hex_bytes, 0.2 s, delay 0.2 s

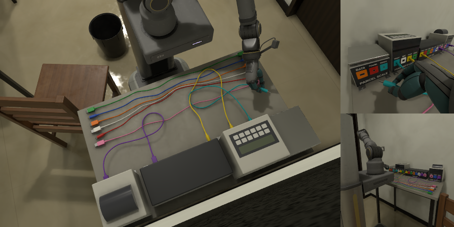R 295 893 425, 55 75 -37, -55 -1 -84, 1, tips 14 30 104, 14 50 105, 6 38 52. Base. Camera 974, -5 94 35, 100 5 0

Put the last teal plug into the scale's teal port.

83186B8476CE7E294CFEC800800800800800800800800800800800800
